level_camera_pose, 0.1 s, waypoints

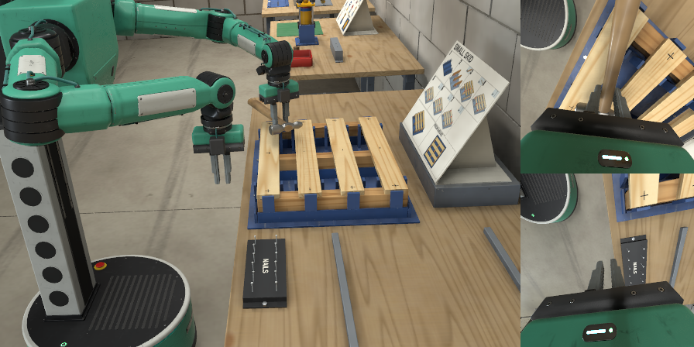R -121 569 1130, 0 100 0, 100 0 -1, 14. L 24 616 1577, 0 100 0, 92 0 38, 24. Base. Camera 749, -3 45 89, 100 6 0
R470642533500600500600500499014 L506654644500600500592500538024 B500500500

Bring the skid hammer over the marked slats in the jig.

R470642533499600500600501498014 L506654644500600500592500539000 B499500500
